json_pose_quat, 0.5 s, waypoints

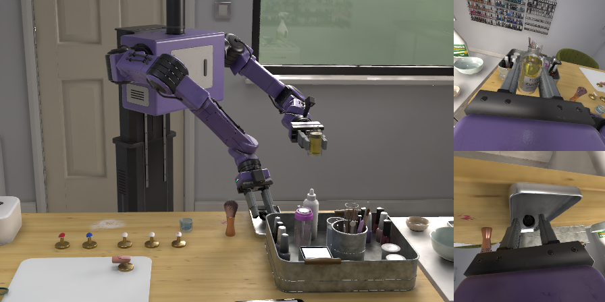R 569 -159 776, 61 -28 -74, 41 91 0, 38. L 643 -21 965, 78 -62 -9, -63 -78 0, 41. Camera 1590 -1496 1483, -63 72 -30, 75 66 2
{"right": {"position": [0.569, -0.159, 0.776], "rotation": [0.352, 0.197, 0.912, -0.077], "gripper": 0.038}, "left": {"position": [0.643, -0.021, 0.965], "rotation": [0.225, 0.697, -0.245, 0.635], "gripper": 0.041}}

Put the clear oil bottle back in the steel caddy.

{"right": {"position": [0.569, -0.160, 0.776], "rotation": [0.352, 0.199, 0.912, -0.077]}, "left": {"position": [0.642, -0.021, 0.966], "gripper": 0.031}}
